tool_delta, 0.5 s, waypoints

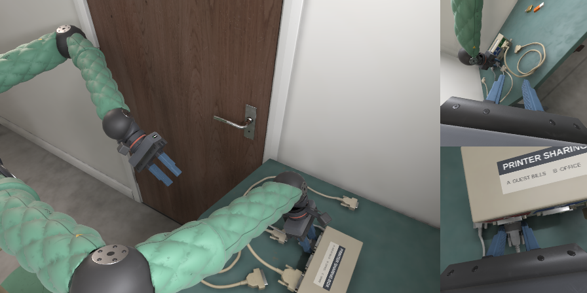R 252 857 477, 38 90 -23, -52 0 -85, 32. L -136 705 595, 71 48 -51, -60 79 -10, 36. Camera 883, 0 70 71, 100 0 0

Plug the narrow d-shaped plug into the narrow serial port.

R498498499500500500520 L500500499500500500500
